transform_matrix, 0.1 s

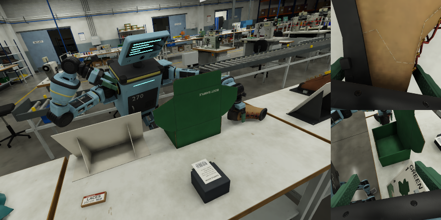R 363 -259 408, 26 75 -61, 94 -33 -1, 110. L 641 421 36, 3 15 -99, 96 -27 -1, 110. Base. Camera 1170 -470 636, -76 46 -46, 57 81 -12
right matrix: 0.209 0.943 0.260 0.363 0.577 -0.334 0.745 -0.259 0.789 -0.006 -0.614 0.408; gripper: 0.110
left matrix: 0.270 0.962 0.035 0.641 0.951 -0.273 0.147 0.421 0.150 -0.007 -0.989 0.036; gripper: 0.110
base: 0.000 0.000 0.000

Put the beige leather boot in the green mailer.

left matrix: 0.270 0.962 0.034 0.641 0.952 -0.272 0.140 0.421 0.144 -0.005 -0.990 0.033
